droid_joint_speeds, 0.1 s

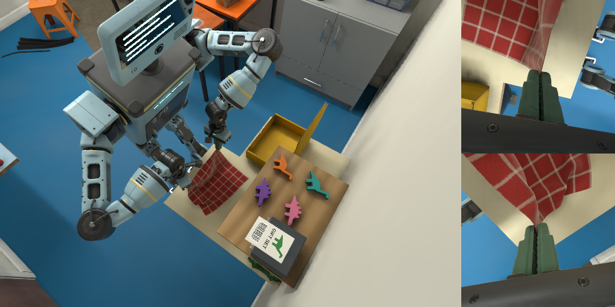R joints 94 51 -88 140 67 -90 -159, 329 -185 898, 10 1 -99, 92 -38 9, 2. L joints 131 17 -124 131 75 -50 -152, 324 39 897, 9 -17 -98, -100 -3 -9, 2. Torso joints 445. Base. Camera 742 -372 1936, -30 35 -89, 80 60 -3

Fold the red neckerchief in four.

[-0.24, 0.00, -0.18, 0.06, -0.25, 0.08, 0.06, 1.00, -0.23, -0.10, -0.08, -0.02, -0.07, 0.06, 0.04, 0.98, 0.000, 0.000, 0.000, 0.00]
